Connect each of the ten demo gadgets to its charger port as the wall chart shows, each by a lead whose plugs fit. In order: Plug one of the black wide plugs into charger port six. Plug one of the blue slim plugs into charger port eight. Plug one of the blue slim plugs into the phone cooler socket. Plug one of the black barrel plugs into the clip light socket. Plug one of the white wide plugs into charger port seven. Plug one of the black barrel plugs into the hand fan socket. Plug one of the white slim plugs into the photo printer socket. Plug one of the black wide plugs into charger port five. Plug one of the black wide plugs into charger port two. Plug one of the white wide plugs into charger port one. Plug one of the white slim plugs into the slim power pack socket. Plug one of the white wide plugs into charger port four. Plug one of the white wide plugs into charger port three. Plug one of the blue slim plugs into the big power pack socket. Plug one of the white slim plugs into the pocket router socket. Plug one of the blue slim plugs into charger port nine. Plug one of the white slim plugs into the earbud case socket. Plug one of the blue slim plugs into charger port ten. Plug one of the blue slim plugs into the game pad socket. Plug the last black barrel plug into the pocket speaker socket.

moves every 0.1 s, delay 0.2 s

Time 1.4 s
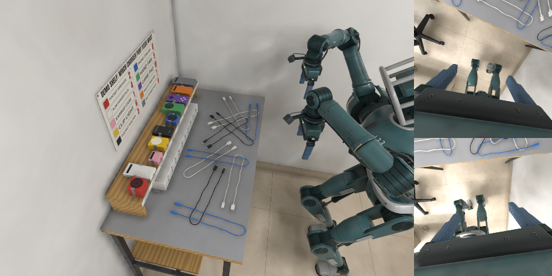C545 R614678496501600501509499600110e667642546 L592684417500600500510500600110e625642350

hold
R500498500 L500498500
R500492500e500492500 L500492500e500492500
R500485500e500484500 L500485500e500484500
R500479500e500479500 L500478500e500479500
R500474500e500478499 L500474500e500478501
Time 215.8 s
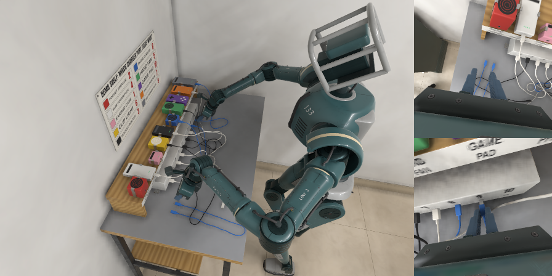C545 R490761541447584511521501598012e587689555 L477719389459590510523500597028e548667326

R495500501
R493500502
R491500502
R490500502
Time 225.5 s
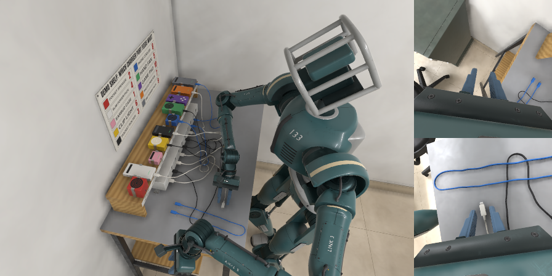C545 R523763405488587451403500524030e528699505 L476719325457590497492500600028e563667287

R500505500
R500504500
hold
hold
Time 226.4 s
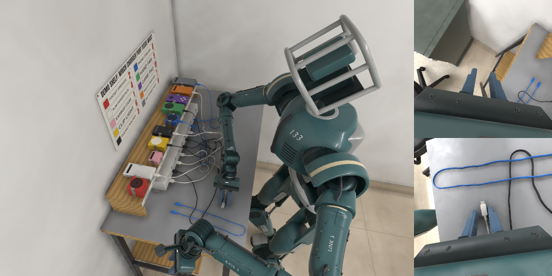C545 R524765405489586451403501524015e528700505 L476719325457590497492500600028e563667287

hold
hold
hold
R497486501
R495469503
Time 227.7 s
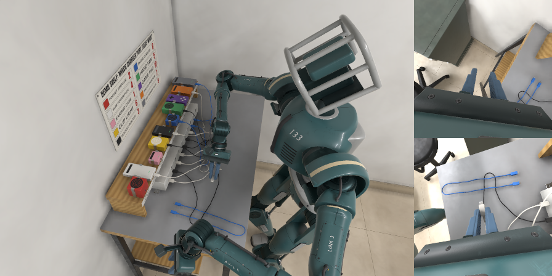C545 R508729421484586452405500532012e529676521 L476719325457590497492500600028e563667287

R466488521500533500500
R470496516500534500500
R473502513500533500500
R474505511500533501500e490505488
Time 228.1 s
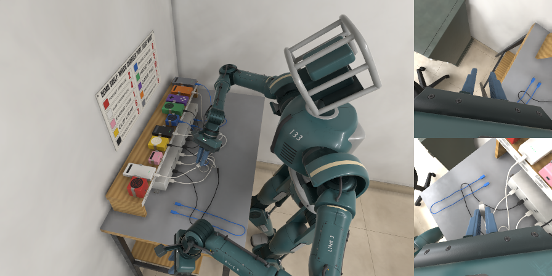C545 R494723430465587464428500570012e530674523 L476719325457590497492500600028e563667287

R474506511500534501500e488505485
R475506511500534501500e487506482
R475506511500533500500e487508480
R475506511500533500500e487507479
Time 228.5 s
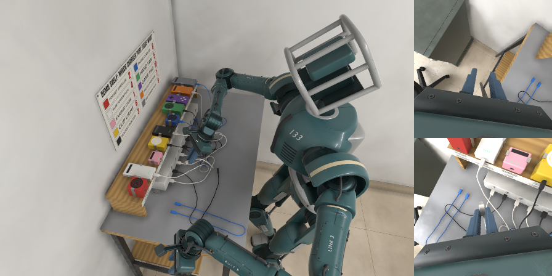C545 R483725434452586485470500595012e525676517 L476719325457590497492500600028e563667287

R475506511500532500500e487506477
R475508510500528501500e489506479
R474513509500519501500e493507484
R473517509500510500500e497506491
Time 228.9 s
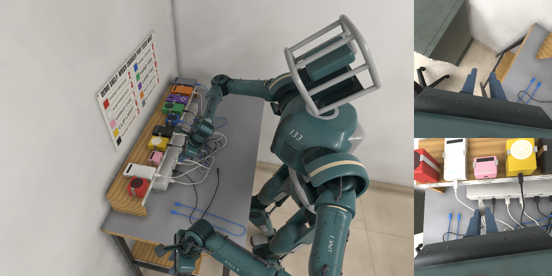C545 R472728439450586508515499599012e520679507 L476719325457590497492500600028e563667287

R475516508
R478511506
R486505503
hold
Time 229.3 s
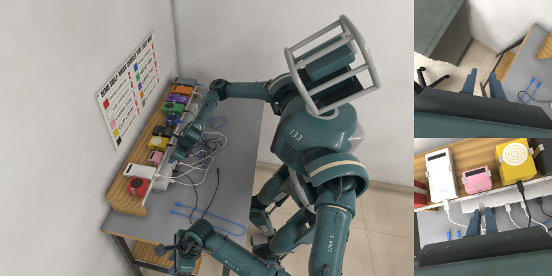C545 R461734442451586512524499597012e519681504 L476719325457590497492500600028e563667287

hold
hold
hold
hold
hold
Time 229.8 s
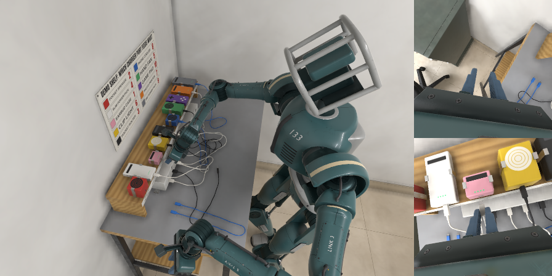C545 R460734442451586512523500597012e519681504 L476719325457590497492500600028e563667287

R499498502500501501500
R497497504500501502500
R495497503
R495499502
R496500501
R496500501
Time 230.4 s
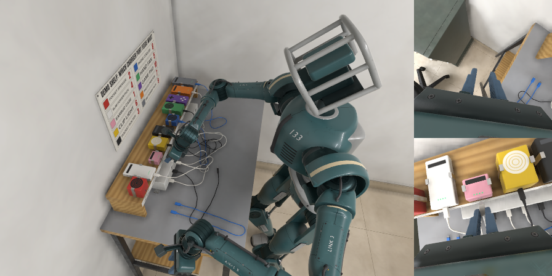C545 R459733443449585513524500597012e519681504 L476719325457590497492500600028e563667287

R496500501
R495500501
R493500502
R491500502501500501500
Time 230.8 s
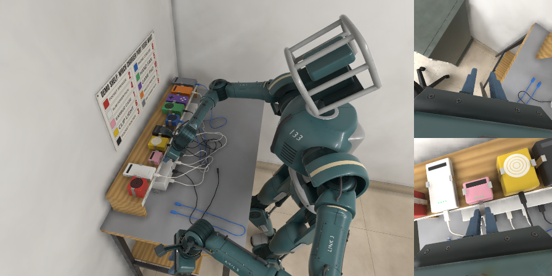C545 R457733444450586512524500597012e519681504 L476719325457590497492500600028e563667287

R490500503
R490500503
R490500503
hold
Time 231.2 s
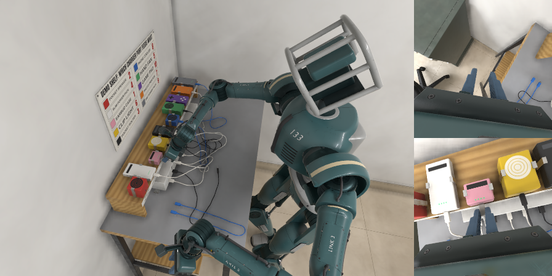C545 R456733444450586513524499597012e519681503 L476718325457590497492500600028e563667287

hold
R498500502
R502500501
R503500500
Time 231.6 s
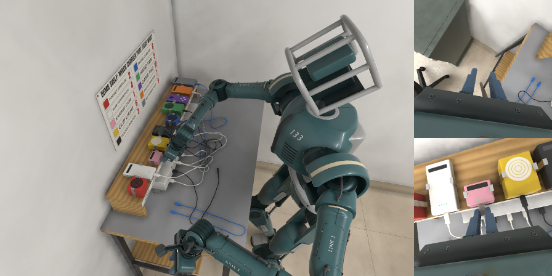C545 R456733444450586513524499597012e519681503 L476719325457590497492500600028e563667287

hold
hold
R501499500500500500500
hold
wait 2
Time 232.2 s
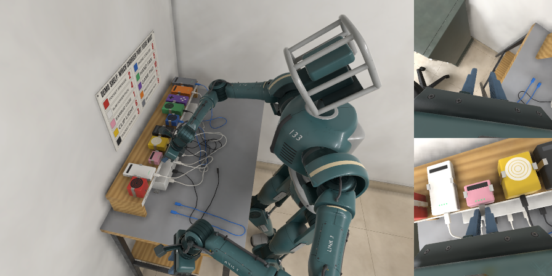C545 R456733444449585513524500597012e519681504 L476719325458590497492500600028e563667287

R500500500
hold
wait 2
R500500500500500500513
hold
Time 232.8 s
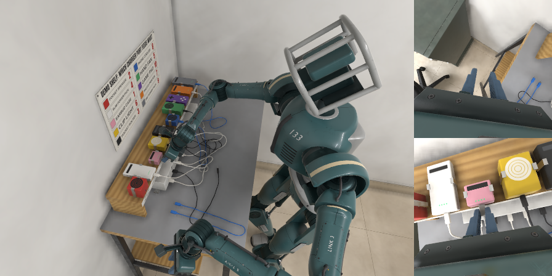C545 R456733444449585513524500597012e519681504 L476719325457590497492500600028e563667287

hold
hold
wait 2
R510485497
R520472491500501499500
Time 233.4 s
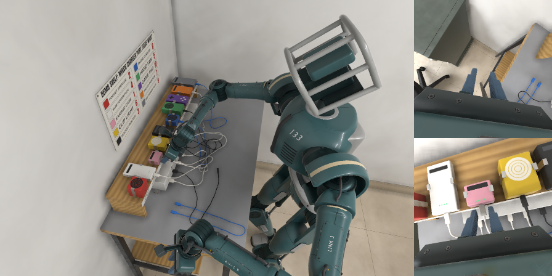C545 R456733444449585513524500597025e519681504 L476719325457590497492500600028e563667287

R524471476
R524481460499501498500
R519494448499502498500e484499458
R514504442500503499476e485502447
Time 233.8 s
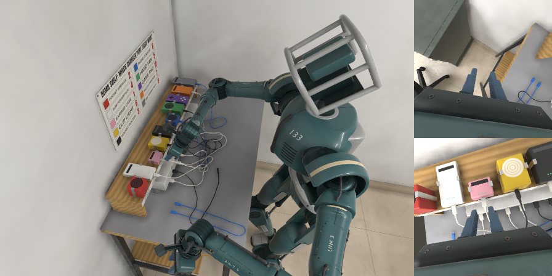C545 R464724437450585513525500597025e516679499 L476719325457590497492500600028e563667287

R512515441500504499500e490509443
R511525447e496514447
R509542464499502499500e503522463
R507556481e507525479
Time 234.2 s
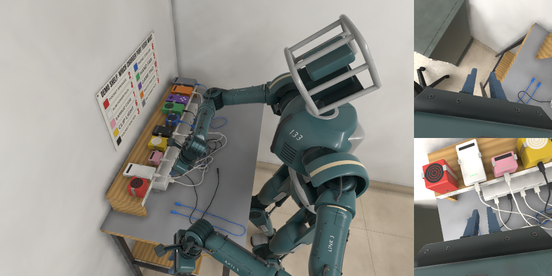C545 R470727413452586515529500596010e512682477 L476719325457590497492500600028e563667287

R505556493500500500500e509526490
R503548498e509522494
R501540500e508518496
R501533501499500500529e507515497
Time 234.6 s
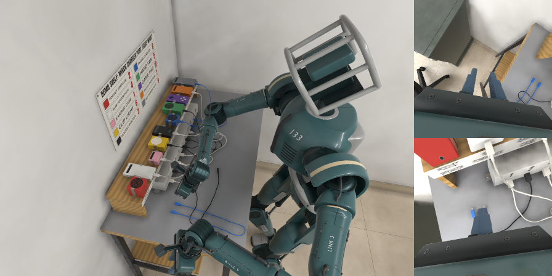C545 R472748406453587516530499595000e515692470 L476719325457590497492500600028e563667287

R500520501e504509499
R500507501500499500500
R500500500
hold
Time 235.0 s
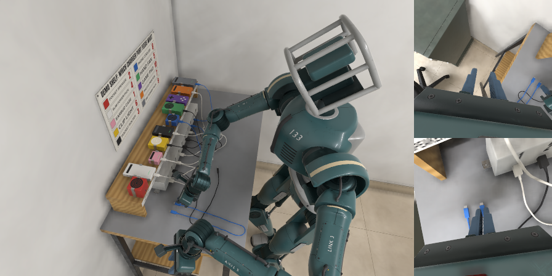C545 R473760406453587515531500595014e517696469 L476719325457590497492500600028e563667287

hold
hold
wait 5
R498505500
R497510499
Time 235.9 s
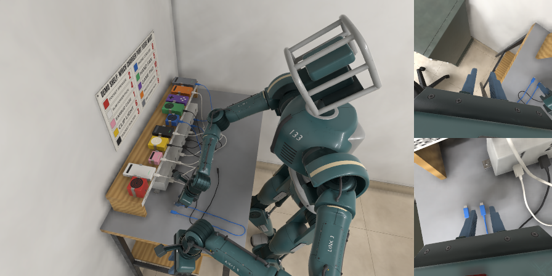C545 R473759406453587515530500595029e517696469 L476719325457590497492500600028e563667287

R498511499
R499509499
R500507500
R500506500
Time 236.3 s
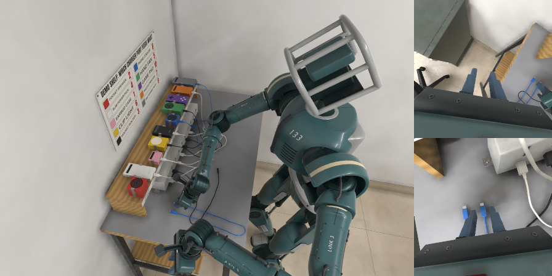C545 R472763405453587515530500595029e518698468 L476719325457590497492500600028e563667287

R500505500
R500504500
hold
R500504500500500500500
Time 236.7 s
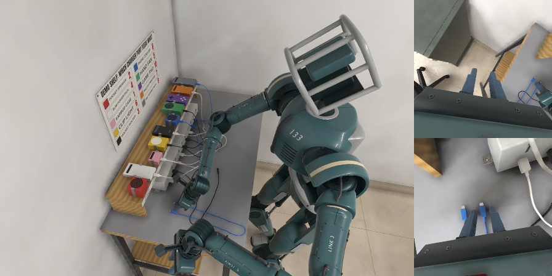C545 R472765405452587515530500595029e518699468 L476718325457590497492500600028e563667287

R501504500500500500471
hold
hold
R500504500
hold
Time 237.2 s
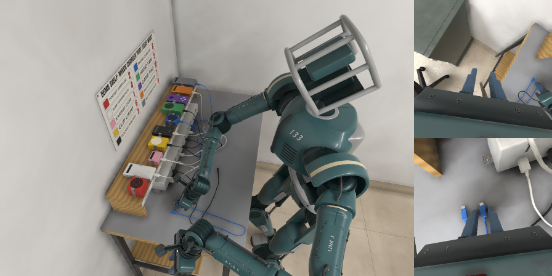C545 R472765405452586515530500595014e518699468 L476719325457590497492500600028e563667287

hold
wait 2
R503489501
R509474502500499499500
R516463503499498497500e492484516
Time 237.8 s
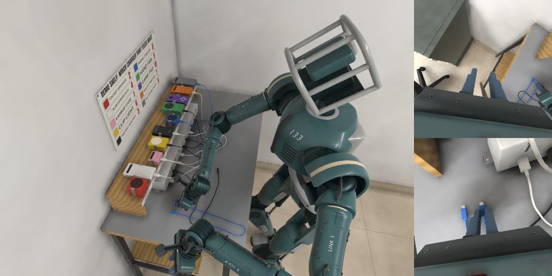C545 R472765405452586515530500595012e518698468 L476719325457590497492500600028e563667287

R525463504499496495500e493484519
R534465505498493492500e495487522
R542468506498490489500e497490523
R545469507498489488500e498490521
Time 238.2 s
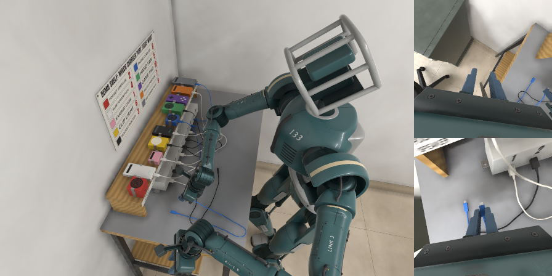C545 R481750407456589511525500597012e515693476 L476719325457590497492500600028e563667287

R544471506499490488500
R537475505499492490500
R528481504499494492500
R516490503500496495500
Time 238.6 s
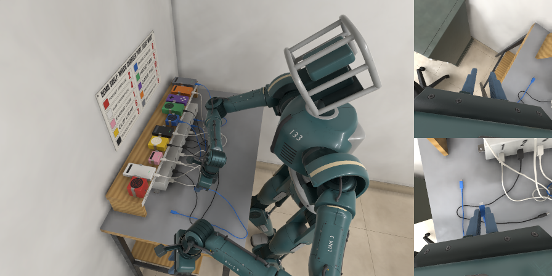C545 R499737409469595503510500599012e515689484 L476719325457590497492500600028e563667287

hold
hold
R500500499
hold
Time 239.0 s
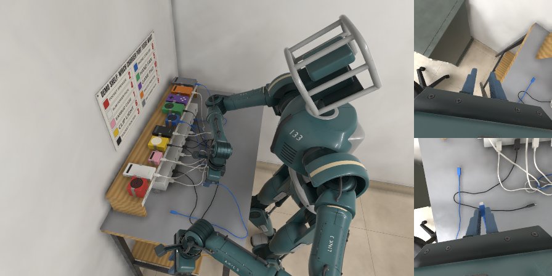C545 R504734411475597502506500600012e515689485 L476719325457590497492500600028e563667287

hold
B500500499
B498498490
B495493474
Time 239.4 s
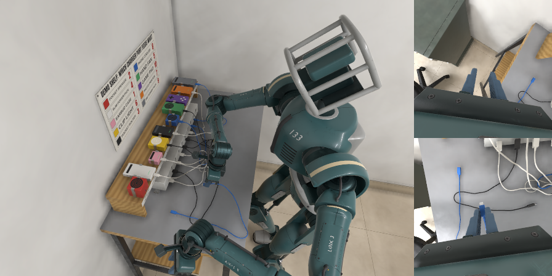C545 R504734411475597502506500600012e515689485 L476719325457590497492500600028e563667287

B492489457
B490486443
B488484436
B487484434
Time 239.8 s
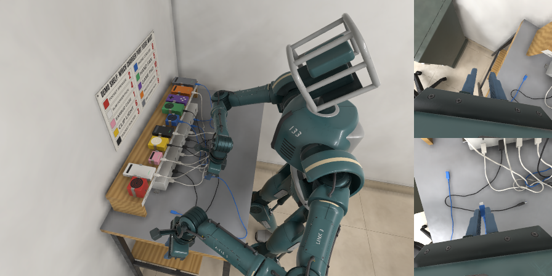C545 R507734426475597505517500599012e526689498 L469719344457590502503500600028e552667296

B488485440
B491488451
B494492467
B497497484
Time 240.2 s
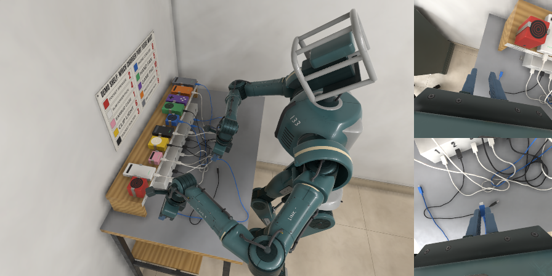C545 R515734449476597508534500594012e547689517 L463718375458590509521500598028e536667314

hold
hold
hold
hold
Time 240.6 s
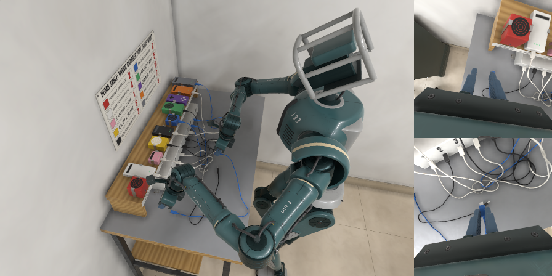C545 R517734452477597509536500593012e550689520 L463719380459590510523500597028e534667316

hold
hold
R504500519500498500500
R509501539500496500500
R513502555500494500500
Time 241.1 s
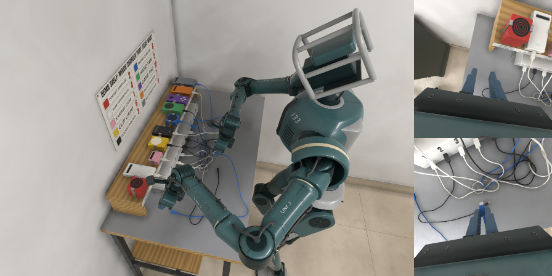C545 R517734453476597509536500593012e551689522 L463719380459590510524500597028e534667316

R514502561501494501500
R514502564501494502500e551485552
R513503565501495502500
R511503566501496503500
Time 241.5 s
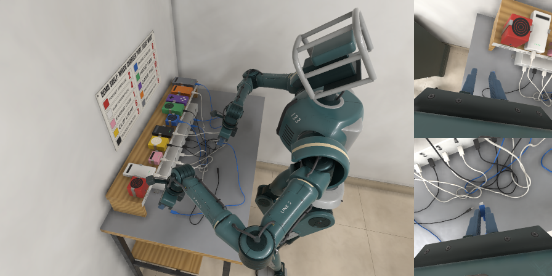C545 R522734476474596507528500596012e569685544 L463719380459590510524500597028e534667316

R509504566502498505500
R508504566503499507500
R507504566503499508500
R507505566503500509500
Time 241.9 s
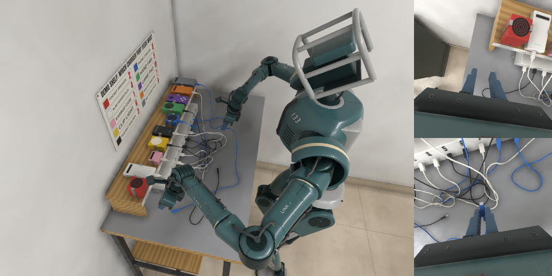C545 R526736503468595507524500597012e596678558 L463719380459590510524500597028e534667316

R505506566503500509500
R498509562503500508500
R488514557502500507500
R475521544501500505500
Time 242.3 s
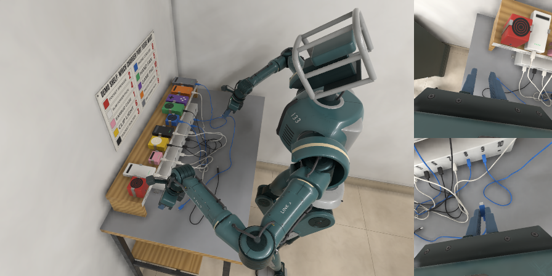C545 R528739531457590510523500597012e617670562 L463719380459590510524500597028e534667316

R464526532501500504500e475512499
R457529521501500503500e465518497
R456528515
R462528510
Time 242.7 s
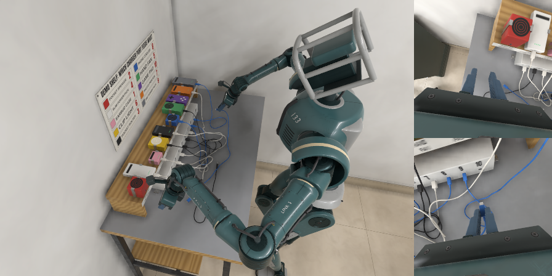C545 R516748548450586512523500597012e610674561 L463719380459590510524500597028e534667316

R467524507
R471518505
R475511503
R484505502
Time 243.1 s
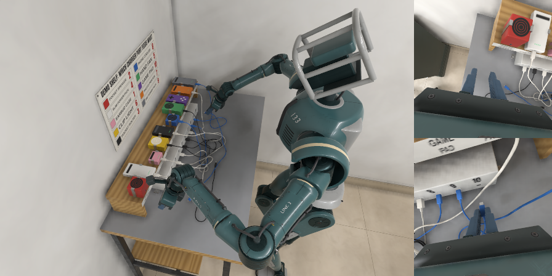C545 R501759553450586512523500597012e596682557 L463719380459590510524500597028e534667316

hold
hold
hold
hold
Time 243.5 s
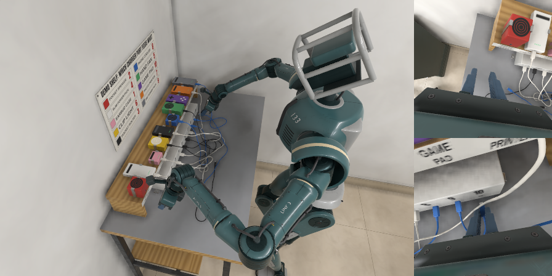C545 R496761554449585512523500597012e592684556 L463719380459590510524500597028e534667316

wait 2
R496500501500499501500
R493500503500497502500
R493500503
R494500502
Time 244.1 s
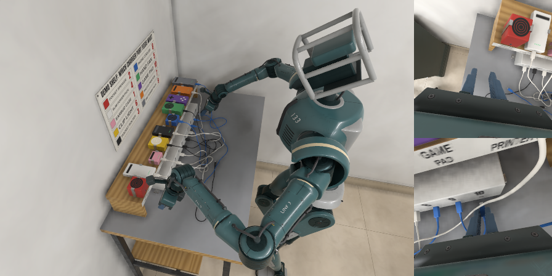C545 R494761554448585511521500598012e592684556 L463719380459590510524500597028e534667316

R495500501
R496500501
R496500501
R495500501
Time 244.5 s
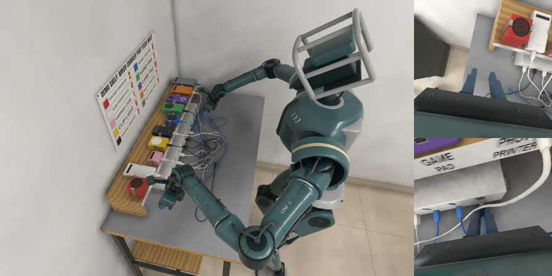C545 R492761555448585511521500598012e590684555 L463719380459590510524500597028e534667316

R493500502
R490500503
R488500503
R487499503
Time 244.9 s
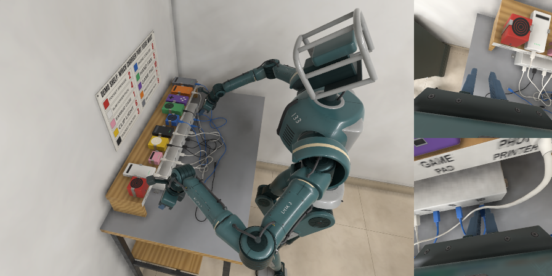C545 R492761555449586510520500598012e589685554 L463718380458590510524500597028e534667316

hold
R487498503
hold
hold
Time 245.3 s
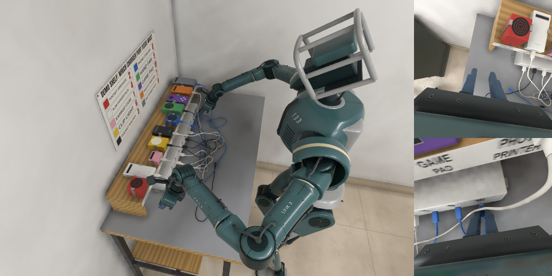C545 R492761555450586510520500598012e588685554 L463718380458590510524500597028e534667316

R492497502501501505500
R496497501501501507500
R499497500
R502496499
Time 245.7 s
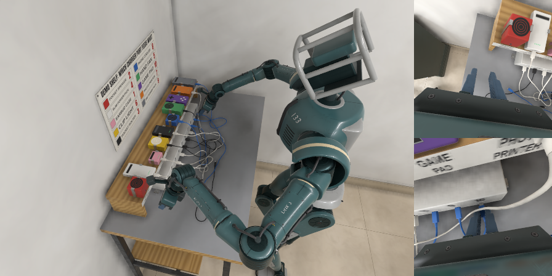C545 R492762555448585511521500598012e590685555 L463719380459590510524500597028e534667316

R505498498
R508500497
R507500495
R505500492
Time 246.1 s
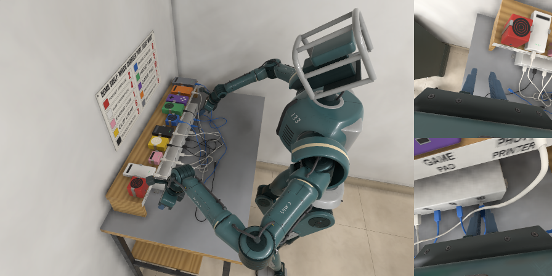C545 R493761555445583511521501598012e592684556 L463719380459590510524500597028e534667316

R503501494
hold
hold
hold
